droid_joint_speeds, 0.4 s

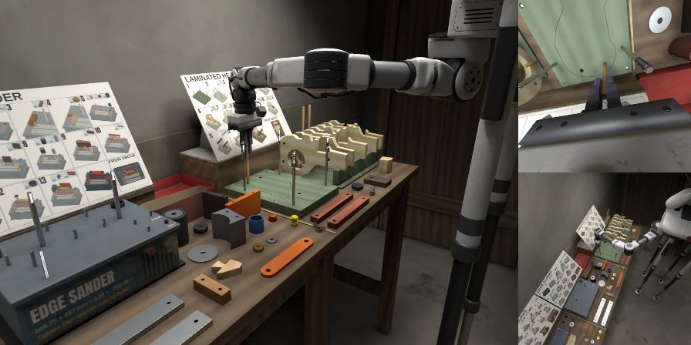R joints -67 96 96 89 84 85 156, 754 218 944, -1 0 -100, -5 100 0, 9. Torso joints 688. Base. Camera -13 995 1248, 64 -69 -33, -74 -67 -2

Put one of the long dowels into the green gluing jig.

[0.00, -0.02, 0.02, 0.00, 0.02, -0.02, 0.00, 1.00, 0.000, 0.000, 0.000, 0.000]
